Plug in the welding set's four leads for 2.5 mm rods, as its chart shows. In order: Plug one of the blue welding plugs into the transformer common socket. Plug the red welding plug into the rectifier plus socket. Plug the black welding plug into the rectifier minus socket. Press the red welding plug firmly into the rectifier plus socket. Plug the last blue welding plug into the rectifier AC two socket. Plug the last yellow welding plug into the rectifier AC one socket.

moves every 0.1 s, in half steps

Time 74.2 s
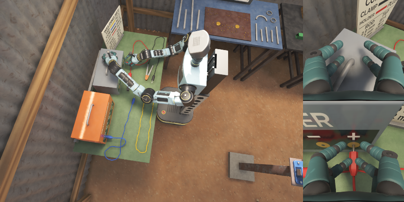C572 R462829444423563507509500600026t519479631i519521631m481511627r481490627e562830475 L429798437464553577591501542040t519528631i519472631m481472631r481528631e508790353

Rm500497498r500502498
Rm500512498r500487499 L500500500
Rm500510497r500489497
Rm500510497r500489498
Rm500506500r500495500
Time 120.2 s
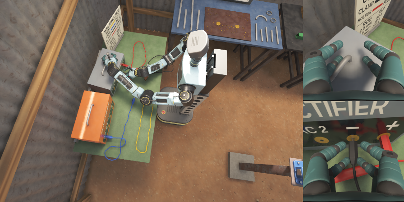C572 R459831417427563525531500595026t519479631i519521631m481513629r481486630e552826450 L429799434470553579593499536040t519528631i519472631m481468632r481528631e508791350

R496498502 Lm500525493
R489498503 Lm500525493
R481498507 Lm500526492
R475498507 Lm500527492
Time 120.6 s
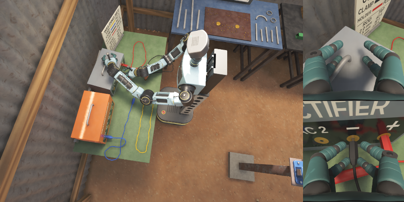C572 R459831417427564524531499595026t519479631i519521631m481514629r481486629e552826450 L429798434470553580594500535040t519528631i519472631m481467631r481528631e508791350

R471498509
Lm500530491
R505500497500500500500 L504498498500500500500m500532491
R519498493 Lm500533490
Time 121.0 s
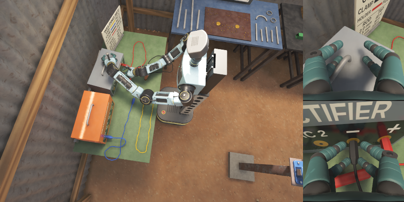C572 R457831417428564524531499595026t519479631i519521631m481514629r481489628e551825449 L428799434472553580594500533040t519528631i519472631m481471630r481528631e508790350

Lm500531491
hold
Rr500518491
hold
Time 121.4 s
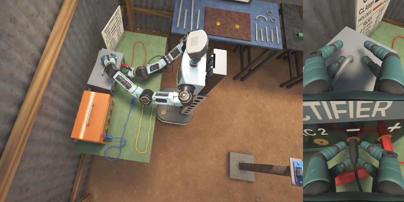C572 R458831417428564524531499595026t519479631i519521631m481514629r481489628e552826449 L428799434471552580594501534040t519528631i519472631m481476630r481528631e508790350

Lm500522493
Lm500521493
Lm500520494
hold
Lm500519495
Lm500519495
R506498500 Lm500518495
Lm500518495
Lm500517495
R503498500 Lm500516496
